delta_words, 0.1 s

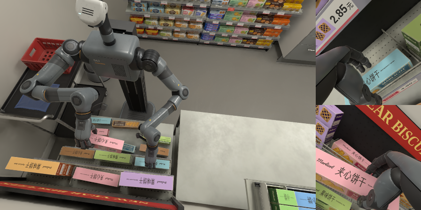R -313 747 183, -1 99 -14, -13 -13 -98, 46, tips 16 14 123, 26 76 125, 6 76 124, -15 77 121. L -40 1007 130, 6 100 5, 13 -6 99, 66, tips 17 -6 124, 27 -88 125, 6 -88 125, -16 -88 121. Base. Camera 1254, 1 89 45, 100 -1 0

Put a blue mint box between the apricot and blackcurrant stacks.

R up 1 away 1 tipaway 0 close 15t501516498i499491499m500494499r500498500 L right 11 up 7 near 23 tipaway 4 ccw 2 tipleft 6 open 1t500500500i500499500m500500500r500501500 B500500500
